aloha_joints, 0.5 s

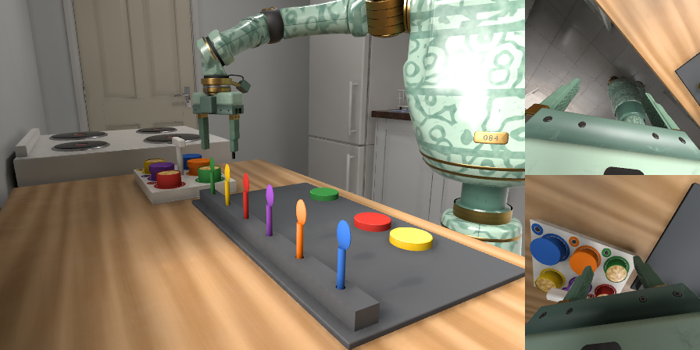R joints 70 91 -82 101 112 -86 33, 352 -537 99, 0 0 -100, -3 100 0, 72. L joints 77 52 -66 104 126 -126 93, 469 278 188, 0 0 -100, 0 -100 0, 110. Torso joints 370. Base. Camera 1025 1 234, -82 -52 -24, -53 85 -2
[1.348, 0.911, -1.160, 1.812, 2.198, -2.206, 1.627, 1.00, 1.217, 1.595, -1.427, 1.757, 1.958, -1.504, 0.576, 0.65, 0.370, 0.000, 0.000, 0.000]

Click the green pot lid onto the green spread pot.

[1.347, 0.911, -1.159, 1.812, 2.197, -2.205, 1.627, 1.00, 1.155, 1.492, -1.424, 2.056, 1.797, -1.500, 0.754, 0.65, 0.370, 0.000, 0.000, 0.000]
